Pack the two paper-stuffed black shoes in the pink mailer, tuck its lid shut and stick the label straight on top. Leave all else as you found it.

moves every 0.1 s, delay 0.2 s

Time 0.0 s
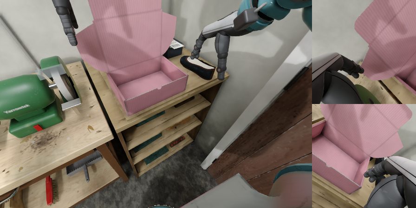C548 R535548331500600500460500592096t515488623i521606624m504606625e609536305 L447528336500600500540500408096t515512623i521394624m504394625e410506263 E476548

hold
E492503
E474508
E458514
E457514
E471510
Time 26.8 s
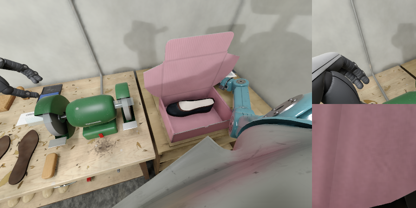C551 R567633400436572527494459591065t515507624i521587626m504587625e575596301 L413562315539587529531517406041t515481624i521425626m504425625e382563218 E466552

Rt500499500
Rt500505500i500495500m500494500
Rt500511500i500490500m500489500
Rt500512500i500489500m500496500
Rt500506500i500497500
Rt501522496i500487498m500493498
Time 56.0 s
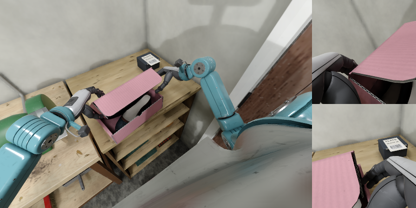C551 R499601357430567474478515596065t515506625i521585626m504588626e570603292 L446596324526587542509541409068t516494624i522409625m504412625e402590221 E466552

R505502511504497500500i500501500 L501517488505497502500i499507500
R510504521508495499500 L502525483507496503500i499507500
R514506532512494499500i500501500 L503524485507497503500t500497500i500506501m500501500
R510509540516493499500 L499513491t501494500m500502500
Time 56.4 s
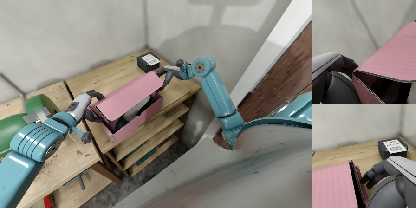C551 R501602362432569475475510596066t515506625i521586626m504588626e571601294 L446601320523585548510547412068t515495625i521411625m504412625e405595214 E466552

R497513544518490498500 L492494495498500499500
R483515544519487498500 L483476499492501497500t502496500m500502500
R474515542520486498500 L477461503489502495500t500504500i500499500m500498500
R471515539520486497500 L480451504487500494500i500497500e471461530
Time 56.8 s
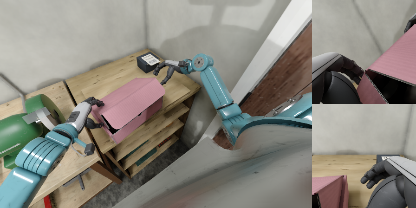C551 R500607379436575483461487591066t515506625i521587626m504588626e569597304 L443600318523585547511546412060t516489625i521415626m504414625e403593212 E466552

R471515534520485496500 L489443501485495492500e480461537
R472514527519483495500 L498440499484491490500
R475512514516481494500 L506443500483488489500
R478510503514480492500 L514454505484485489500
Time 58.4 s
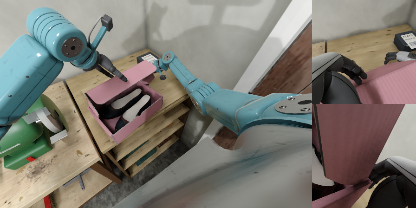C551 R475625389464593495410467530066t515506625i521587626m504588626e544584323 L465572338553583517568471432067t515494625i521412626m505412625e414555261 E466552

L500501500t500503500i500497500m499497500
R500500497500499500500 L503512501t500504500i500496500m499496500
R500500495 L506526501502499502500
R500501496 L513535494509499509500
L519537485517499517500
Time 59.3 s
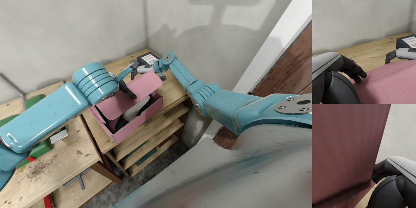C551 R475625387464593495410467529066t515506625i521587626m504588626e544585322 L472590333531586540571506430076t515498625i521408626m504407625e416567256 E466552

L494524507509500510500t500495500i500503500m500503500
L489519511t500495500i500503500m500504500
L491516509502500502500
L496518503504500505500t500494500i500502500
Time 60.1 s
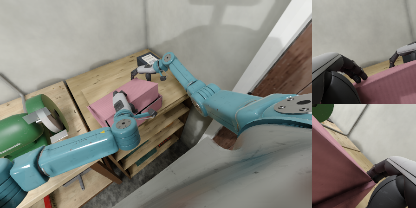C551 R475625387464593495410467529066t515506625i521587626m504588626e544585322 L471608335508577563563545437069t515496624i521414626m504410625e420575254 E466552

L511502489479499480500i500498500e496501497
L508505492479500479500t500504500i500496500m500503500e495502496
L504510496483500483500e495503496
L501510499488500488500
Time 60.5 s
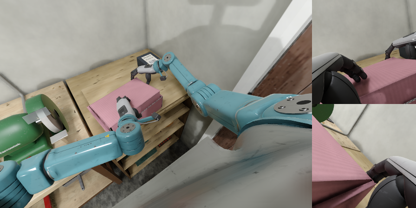C551 R475625387465593495410467529066t515506625i521587626m504588626e545585322 L476611330521584549570522432070t516494624i521411626m504407625e419577252 E466552

L499508501493500493500
L499506501497500496500m499503501
L500504500
L500503500499500500500
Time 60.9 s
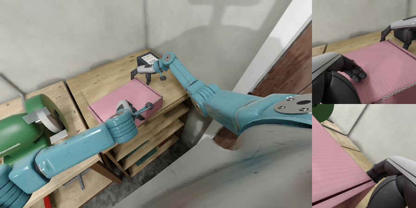C551 R475625387464593495410467529066t515506625i521587626m504588626e545585322 L477614329535586536571501430075t515498624i521409626m505407625e418577251 E466552

hold
hold
R501485505i500499500m500498500 L498491497
R503471509501501500500t500505500i500494500m500493500 L494478493
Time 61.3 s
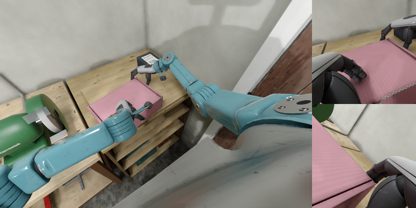C551 R475625387464593495410467529066t515506625i521587626m504588626e545585322 L477614329535586536571501430075t515498624i521409626m505408625e418577252 E466552

R515467514504507502500t500510500i500489500m500488500 L486465488502501499500e479486496
R528474517507514505500t500510500i500489500m500489500 L479460481504503499500m500499500e469484490
R537482518509519507500t500508500i500495500m500494500 L473461475506505499500e461486480
R540488518510522508500t500503500i500497500 L468463471508506500500e457488471
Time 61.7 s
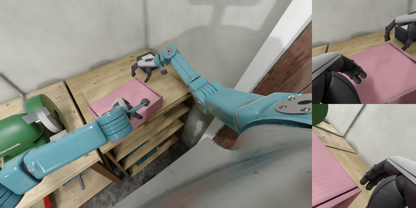C551 R479615392463593501413465534051t516513625i521579626m504578626e551585321 L473604325536586537570501429074t516498624i521409626m504410626e410573249 E466552

R540490518511523508500t500499500m500499500 L465464469509507500500e456486463
R540491518511522507500t500504499i500495499m500498499 L466465469509507499500e458484458
R537492517511521507500t499502500i500499500m501500500 L468467471508507499500
R533494515510519506500i500501500e505516479 L472471475507506499500
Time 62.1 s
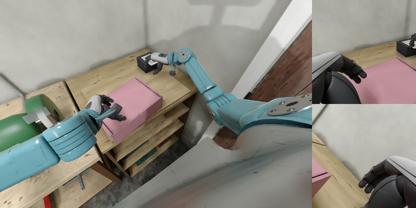C551 R496609401457586527431449552043t516517625i521574626m504574626e563593312 L460588313540581543564509424074t516498624i521409626m504409626e392567235 E466552

R526496512508515505500m500501500 L477477480505505500500
R519497509505511504500 L483483485504504500500
R511498505503507502500 L491490492
R504499502
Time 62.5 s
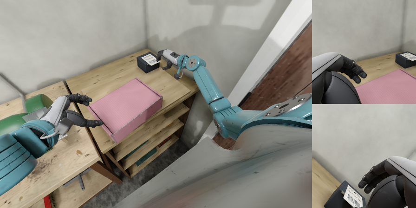C551 R508606407459578548450437560040t515519625i521574625m504574625e564598305 L449577303544576547558516420074t516498624i521409626m504409626e382561220 E466552

hold
hold
hold
hold
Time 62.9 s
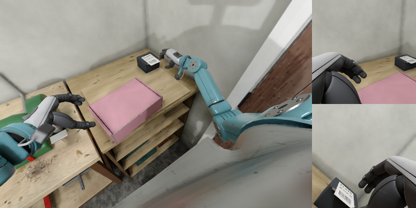C551 R510605408461576551453436561040t515519625i521574625m504575625e564598304 L448575302545576548557517419074t516498624i521409626m504409626e381561218 E466552

hold
R499500500
hold
hold
R499500500
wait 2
Re495501499
Re486504497
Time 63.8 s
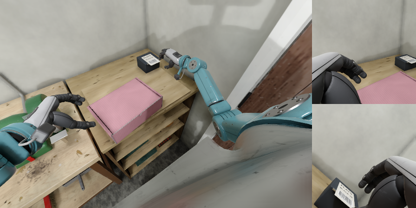C551 R510605408461577551453436561040t515519625i521574625m504575625e563598304 L448575302545576548557517419074t516498624i521409626m504409626e381561218 E466552

Re478506496
R500500500e477506497
Re486503498
hold
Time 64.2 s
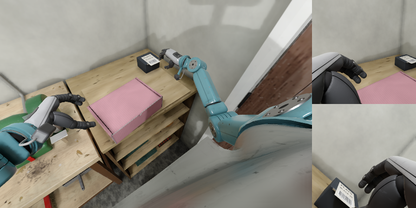C551 R510606409460576551453436560040t515519625i521574625m504575625e556600303 L448575302545576548557517419074t516498624i521409626m504409626e381561218 E466552

hold
hold
hold
B504499500
B515496501
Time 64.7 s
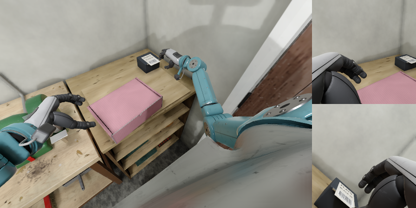C551 R510606408461577551453436561040t515519625i521574625m504575625e555601303 L448575302545576548557517419074t516498624i521409626m504409626e381561218 E466552

B527492502
B530490502
B522493501
hold
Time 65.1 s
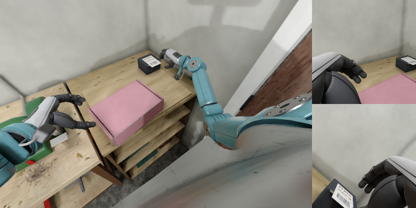C551 R510605409461576551453436560040t515519625i521574625m504575625e554601305 L448575302545576548557517420074t516498624i521409626m504409626e381561220 E466552

L501498494
hold
hold
hold
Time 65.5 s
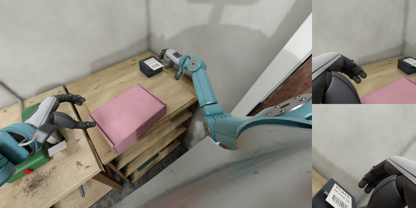C551 R510605409461576551453436560040t515519625i521574625m504575625e555601304 L447575302545576548557517419074t516498624i521409626m504409626e381561219 E466552

hold
hold
R498508502504500503500t500507500i500495500m500495500
R496518505507500506500
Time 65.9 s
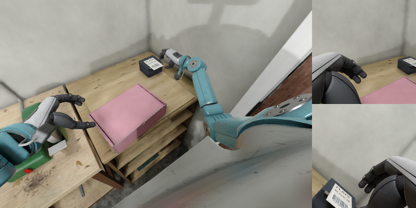C551 R510606409461577551453436560040t515519625i521574625m504575625e555601303 L447575302545576548557517419074t516498624i521409626m504409626e381561218 E466552

R495526507510500508500t500507500i500495500m500495500
R495529508512500509500t500506500i500495500m500495500
R495528510511501508500t500506500i500495500m500495500
R492522513509501506500t500505500i500495500m500495500
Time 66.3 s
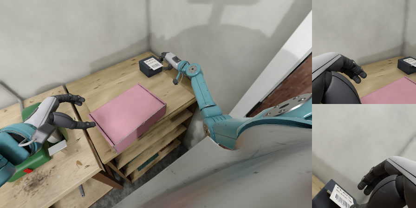C551 R508613411454567559459426553028t515527625i521569625m504569625e553601302 L447575302545576548557517419074t516498624i521409626m504409626e381561218 E466552

R489513513506500504500t500506500i500495500m500495500
R489507513t500506500i500495500m500495500
R492503511t500506500i500494500m500495500
R494502509t500506499i500494500m500495500
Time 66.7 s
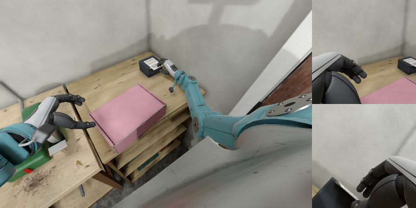C551 R504621416449556566466417544014t515534625i521562626m504563625e543597308 L447576302545576548557517420074t516498624i521409626m504409626e381561218 E466552

R496501505t500506500i500494500m500495500
Rt500505500i500494500m500495500
Rt500503500i500499500m500494500
Rt500505498i499496498m500499499
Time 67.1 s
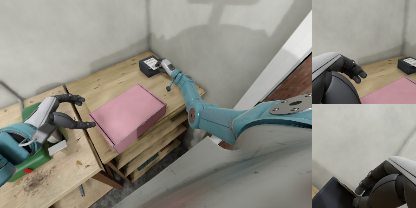C551 R502621419449556566466417544003t515538625i521556626m504557626e541595311 L447575302545576548557517419074t516498624i521409626m504409626e381561218 E466552

Rt501510496i499494497m500499498
Rt501512496m500498498
R500497501499500499500t501510497i500494498
R500490501498500498500t501508498i500493498
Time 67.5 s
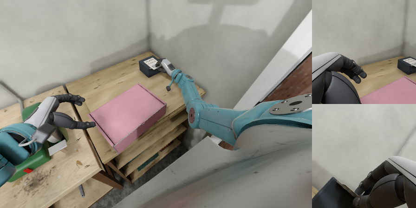C551 R502621419449555566466417544000t515541624i521555626m504556625e541595311 L447575302545576548557517419074t516498624i521409626m504409626e381561218 E466552

R500480500498500498500t501506498
R501472499497500498500m501497499
R499465493497497497500
R495459485498492497500
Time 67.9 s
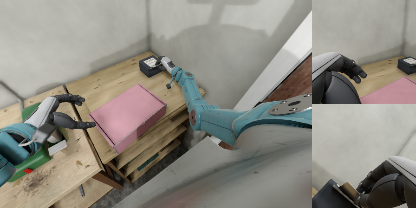C551 R502615419450558564464419546000t515543624i521554626m504555625e545597309 L447576302545576548557517419074t516498624i521409626m504409626e381561218 E466552

R489459474498485497500
R484462463499479496500
R482468456499475496500
R481473454499473496500
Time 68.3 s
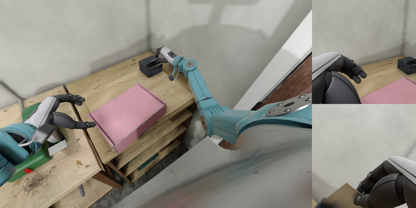C551 R499599411445563555453422542000t515542624i522553625m505555625e557597308 L447575302545576548557517419074t516498624i521409626m504409626e381561218 E466552

R480481455499472496500
R479490455499472497500
R479497455499472497500
R479499455500472497500
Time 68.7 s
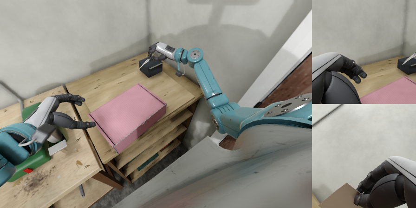C551 R490590391433568531436427522000t515542624i522553625m505555625e563594311 L447576302545576548557517419074t516498624i521409626m504409626e381561218 E466552

R479499456500472496500
R479499455499472496500
R478499455499472496500
R478500455499472497500
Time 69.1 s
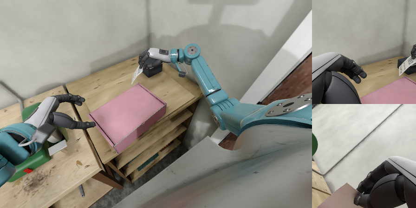C551 R482590372431572504428431495000t515542624i522553625m505555625e561592314 L447576302545576548557517419074t516498624i521409626m504409626e381561218 E466552

R478500456499473497500
R477500455500473496500
R478500457500474496500
R480500461499477496500
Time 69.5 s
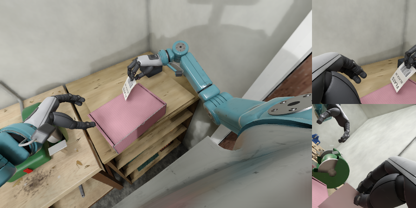C551 R473590351439576477431435468000t515542624i522553625m505555625e553589318 L447576302545576548557517419074t516498624i521409626m504409626e381561218 E466552

R483500467499481497500
R487500474500484497500
R492500484500490498500
hold
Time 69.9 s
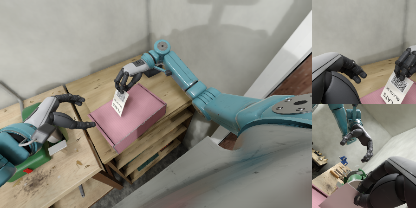C551 R466590335453578459441438448000t515542624i522553625m505555625e543587320 L447576302545576548557517420074t516498624i521409626m504409626e381561218 E466552

R499500499
hold
hold
R502507502500502500500
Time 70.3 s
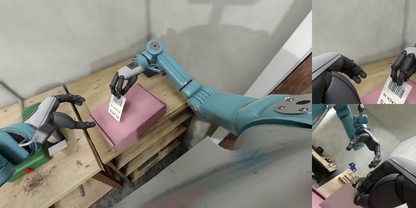C551 R464590332457579457444439444000t515542624i522553625m505555625e542587320 L447575302545576548557517419074t516498624i521409626m504409626e381561218 E466552

R505514504500505501500
R511519509499505501500
R515519514499503501500
R515520515499502501500
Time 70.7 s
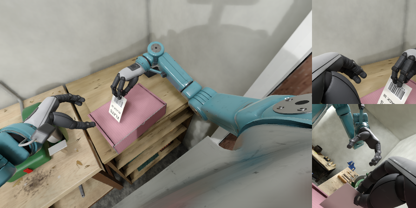C551 R465594333454579458442438447000t515542624i522553625m505555625e545589318 L447576302545576548557517419074t516498624i521409626m504409626e381561218 E466552

R513521513499501501500
R511522511499500501500
R510521510
R507519507
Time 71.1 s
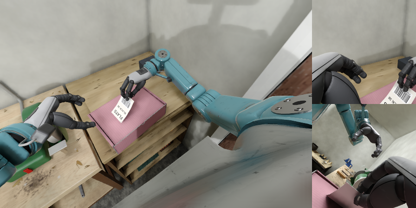C551 R471603339452577458442436450000t515542624i522553625m505555625e546589318 L447576302545576548557517419074t516498624i521409626m504409626e381561218 E466552

R505516505500500500500
R503513503
R502510503
hold
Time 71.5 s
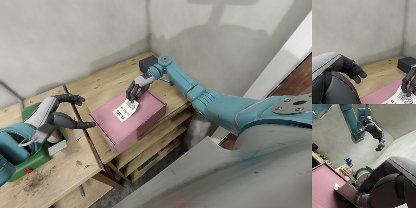C551 R474610342451576457442435450000t515542624i522553625m505555625e546589319 L447576302545576548557517419074t516498624i521409626m504409626e381561218 E466552

R501502501
hold
R500500500
hold
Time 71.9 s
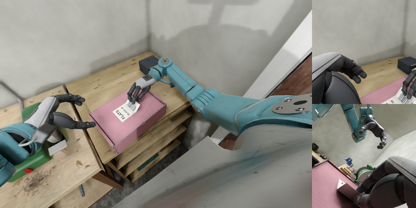C551 R475612343452576457442436450000t515542624i522553625m505555625e546588319 L447575302545576548557517419074t516498624i521409626m504409626e381561218 E466552

R498497498t500503499i500497499m500499499
R495493495t499500500i500501500m500499500
R499492500501500499500t500499500m500501500
R510494511502500498500t500498500i500502500m500502500
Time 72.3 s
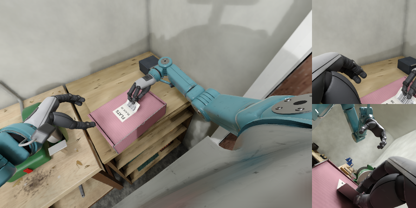C551 R474611342452577458442436450000t515542624i522554625m505555625e546589318 L447575302545576548557517419074t516498624i521409626m504409626e381561218 E466552

R517497518505500494500t500497500i500502500m500503500
R515498516511500488500t500497500i500502500m500503500
R509500506515500483500t500491500i500508500m500508500
R504501496518500480500t500486500i500513500m500513500
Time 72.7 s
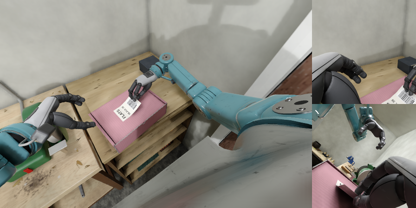C551 R478609347457582462438442446003t515539624i522556626m505558625e548585322 L447575302545576548557517419074t516498624i521409626m504409626e381561218 E466552

R502502490518500478500m500510500
R501503488519500478500m500504500
R501504489519500479500t500497500
R501504488519500479500
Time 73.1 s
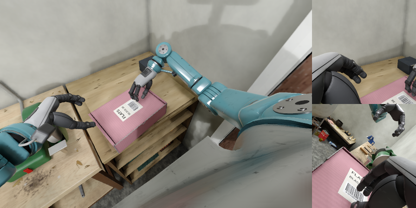C551 R481611346484598485427478436028t515526624i522568626m505570625e553584323 L447575302545576548557517419074t516498624i521409626m504409626e381561218 E466552

R502503491514500483500
R501502496507500492500
Ri499500500
hold
